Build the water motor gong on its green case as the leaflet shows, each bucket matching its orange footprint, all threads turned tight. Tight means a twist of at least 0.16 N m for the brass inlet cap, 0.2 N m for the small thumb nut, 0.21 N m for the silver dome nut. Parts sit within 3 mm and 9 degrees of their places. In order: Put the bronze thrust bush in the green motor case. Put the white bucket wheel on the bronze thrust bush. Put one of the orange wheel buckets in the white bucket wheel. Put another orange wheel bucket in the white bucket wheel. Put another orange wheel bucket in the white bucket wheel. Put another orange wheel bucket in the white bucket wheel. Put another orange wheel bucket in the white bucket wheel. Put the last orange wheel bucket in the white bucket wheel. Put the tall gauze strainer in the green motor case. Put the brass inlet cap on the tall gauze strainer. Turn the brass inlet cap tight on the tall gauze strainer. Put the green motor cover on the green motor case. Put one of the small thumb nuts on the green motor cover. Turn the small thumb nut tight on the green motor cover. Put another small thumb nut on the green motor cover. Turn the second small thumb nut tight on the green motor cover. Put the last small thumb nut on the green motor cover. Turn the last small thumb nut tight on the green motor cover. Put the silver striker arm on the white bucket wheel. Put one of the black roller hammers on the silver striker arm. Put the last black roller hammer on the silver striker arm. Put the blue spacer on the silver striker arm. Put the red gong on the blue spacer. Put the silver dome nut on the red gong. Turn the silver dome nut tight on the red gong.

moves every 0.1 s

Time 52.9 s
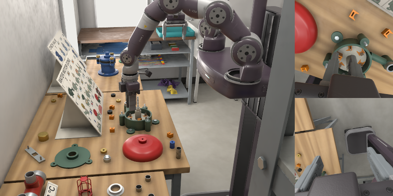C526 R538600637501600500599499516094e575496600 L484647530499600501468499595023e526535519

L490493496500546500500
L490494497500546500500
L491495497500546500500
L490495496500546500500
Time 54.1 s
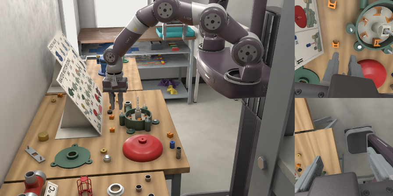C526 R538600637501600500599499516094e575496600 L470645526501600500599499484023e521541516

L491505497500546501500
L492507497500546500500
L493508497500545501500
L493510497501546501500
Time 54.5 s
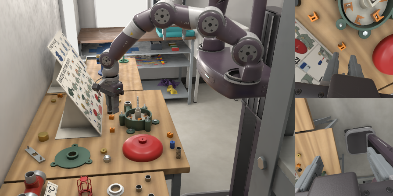C526 R538600637501600500599499516094e575496600 L466648525500600499566499425023e519546516

L494512497501545501500
L495514498500541501500
L497517498500536501500
L498518499500525501500
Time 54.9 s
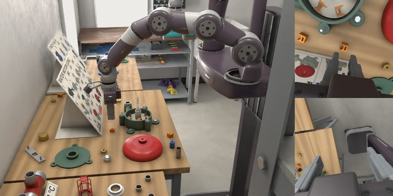C526 R538600637501600500599499516094e575496600 L464655524500600499515499401023e516552516

L499516499500515501500
L501510499500508500500
L501503499
hold
hold
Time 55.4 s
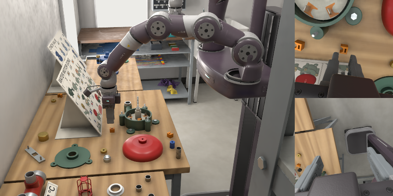C526 R538600637501600500599499516094e575496600 L463659524500600499504499400023e515556516

L501505499500499501511
L501512499
L501518499500499500500
L500519499
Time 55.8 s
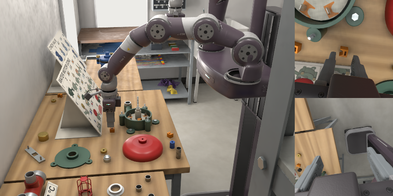C526 R538600637501600500599499516094e575496600 L463664524499600499506499400034e514560516

L500516499
L501511500
L502506500
hold
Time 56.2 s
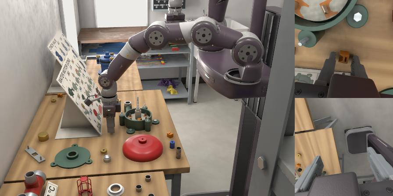C526 R538600637501600500599499516094e575496600 L463669524500600499506499400034e514565516

L501499499
hold
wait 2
L501499500500500500466
hold
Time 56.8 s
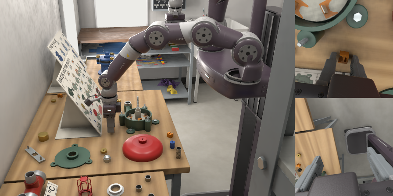C526 R538600637501600500599499516094e575496600 L463669524499600499506499400018e514565516

hold
hold
L502495499500496500500
L503487500500489500500
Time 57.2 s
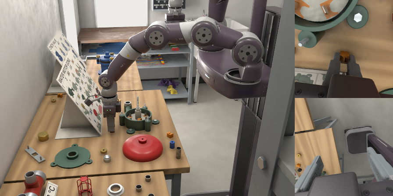C526 R538600637501600500599499516094e575496600 L463669524500600499508499400018e514564516

L505482501500479500500
L506481503500469500500
L508484503500462500500
L508487503500458499500
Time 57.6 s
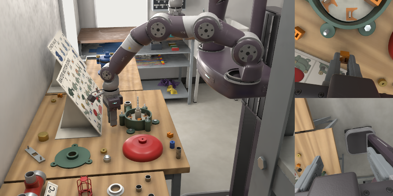C526 R538600637501600500599499516094e575496600 L465662525499600499548499412018e516557517

Re500501500 L508489503500456499500e501487502
L508490503500456499500
L508491502500456500500
L508491503500456500500
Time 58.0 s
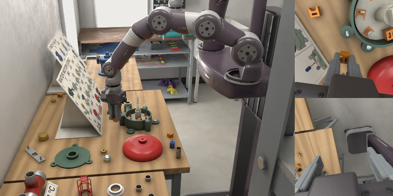C526 R538600637501600500599499516094e575496600 L468658526500600499592500461018e517551518

L509491503501456500500
L509491503501455500500
L509492503500456499500
L509492504500457499500
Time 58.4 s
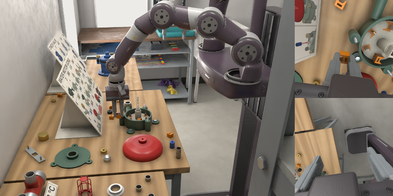C526 R538600637501600500599499516094e575496600 L472654528500600500597500525018e519547518

L510492504500457500500
L510493504500456500500
L510493504500456499500
L511494504500455499500
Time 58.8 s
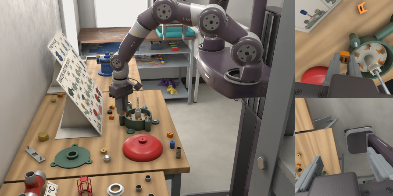C526 R538600637501600500599499516094e575496600 L476652530500600500562500579018e521543519

L511494504500455500500
L511496504500456500500
L511497505500456500500
L512499505500456500500
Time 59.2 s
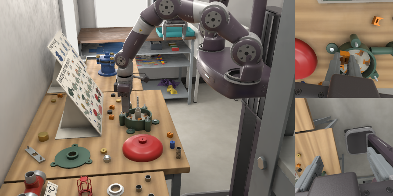C526 R538600637501600500599499516094e575496600 L480650533499600500500500600018e523539521

L513502505500459500500
L512506504500464500500
L510510503500472500500
L507513502501480500500
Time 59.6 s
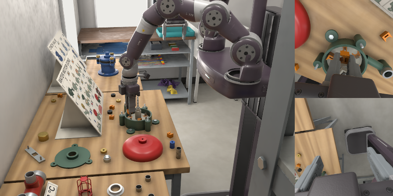C526 R538600637501600500599499516094e575496600 L484653535499600500449500586018e524540523

L503511501501489500500
L502505500500496500500
L501501499500499500500
L501499499
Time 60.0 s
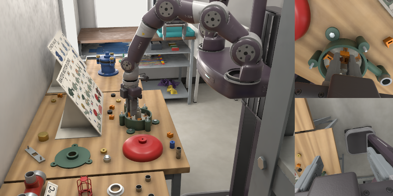C526 R538600637501600500599499516094e575496600 L485656535499600500441500580018e524542524

hold
L501501499
L501506499
L501510499
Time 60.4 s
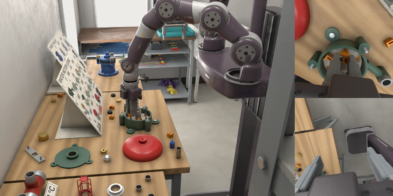C526 R538600637501600500599499516094e575496600 L485657535499600500441500580018e523543524

L501510499
L501510499
L501510499
L502507499
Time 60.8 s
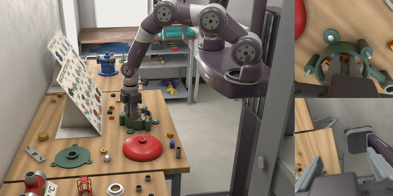C526 R538600637501600500599499516094e575496600 L485662535500600500441500581018e522547524

L501503499
hold
hold
hold
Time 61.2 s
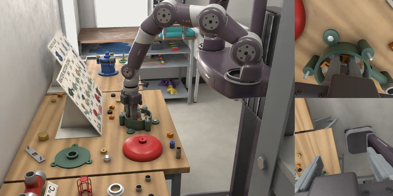C526 R538600637501600500599499516094e575496600 L485663535499600500441499581018e521547524

R501499499500500500460 L501500499500500500510
R501499499500500500460 L501500499500500500505
R501499499500500500460 L501500499
R501499498500500500480
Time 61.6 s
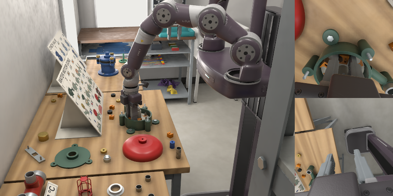C526 R538600637501600500599499516033e575496600 L485663535500600500441499581023e521547524

hold
hold
R497501495500499500500 L502492499
R489504486500497500500 L502479498
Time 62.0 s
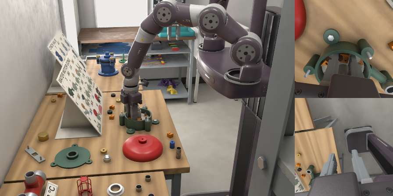C526 R536601635501600500599499517034e574496601 L485661535499600500441499581023e522546524

R480509476500491501500 L508467492500498500500
R473516468500481501500 L517458482500496500500
R470520465500471501500 L526456472500491500500
R471520466500463501500 L532458466500486499500
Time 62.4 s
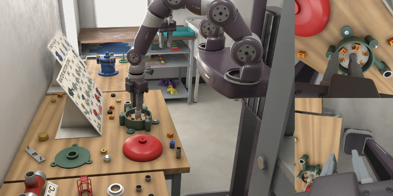C526 R525608623501600501588499547034e567498603 L493644527498600501433498574023e529531519

R474518469500458501500 L536461462499481499500
R476516472500455501500 L538464460499478499500
R478516475499454501500 L540467459500476499500
R479516476499453501500 L540468459500474499500
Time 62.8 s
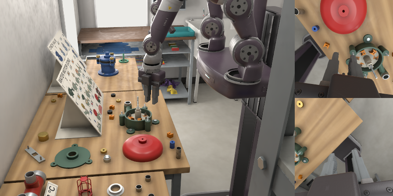C526 R514616611500600501541499591034e555501602 L509629510498600501413498549023e544514508

R479515476500453501500 L540469458499474499500
R479515476500454501500 L540471458499475499500
R479515477499454501500 L541472458500475499500
R480515477500454501500 L541473458500474498500
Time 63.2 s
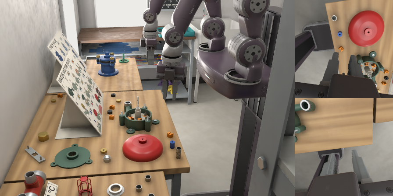C526 R505622601500600500474500597034e544506599 L526617492498600501401498514023e563503499

R479515477500454501500 L541474457499474498500
R479515477500454500500 L541475457499475499500
R480515478500454500500 L541476457499477499500
R480516478500453501500 L542477456499479499500
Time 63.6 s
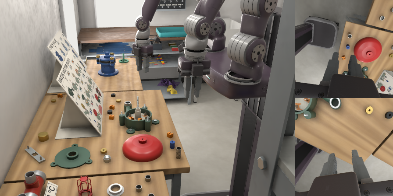C526 R497629592500600501419500559034e534512595 L543606474498600501402498479023e582498498

R479516478500453501500 L541479458499483499500
R479516477500454501500 L538483462499489498500
R479516477499454501500 L531489468499494498500
R478516477500453501500 L523495476499497499500
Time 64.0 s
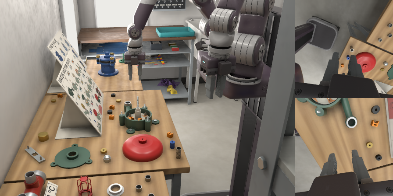C526 R488636582500600500400500495034e526519589 L557600459498600500406498465023e589497501

R478516478500453501500 L515499485499498499500
R479516478500454501500
R479516478500454501500
R478516477500455501500 L501499500
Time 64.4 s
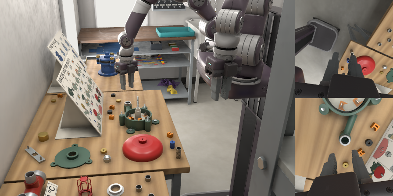C526 R478644572500600500426500433034e518528583 L560600457499600500407499464023e589497500

R477518475500456501500
R474521471500457501500
R472522470500463501500
R472522470499472501500
